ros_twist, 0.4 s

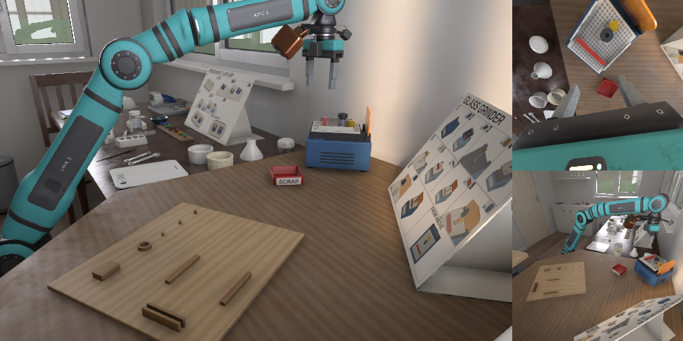R 824 415 256, 0 0 -100, 83 -55 0, 70. Base. Camera 884 -707 414, -21 91 -36, 98 22 0

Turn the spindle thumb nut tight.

finished: true
